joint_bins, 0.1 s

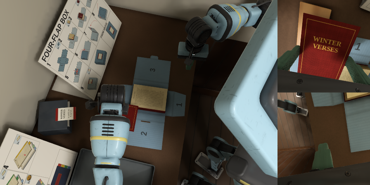R joints 98 47 -70 113 87 -98 -52, 444 -198 73, -12 9 -99, 89 45 -7, 0. L joints 110 29 -83 87 82 -92 82, 562 146 64, 0 -1 -100, 42 -91 1, 104. Torso joints 381. Base. Camera 361 326 943, 20 -32 -93, -82 -58 3

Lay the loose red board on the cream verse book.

128 128 128 128 128 128 128 1 128 120 127 130 128 128 138 230 128 128 128 128
